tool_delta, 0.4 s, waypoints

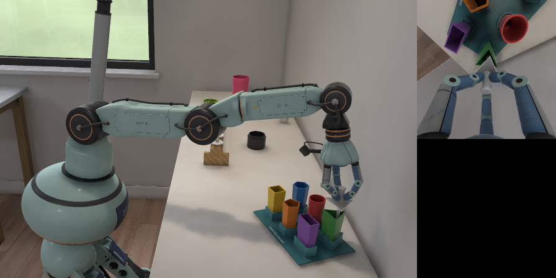R 355 511 897, 15 98 -15, 89 -7 45, 10, tips 0 -13 144, 10 7 143, -11 7 144. Base. Camera 673, 1 38 93, 100 -3 0

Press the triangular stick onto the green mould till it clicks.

R499498476500500500490t500510495i487491492m514492492
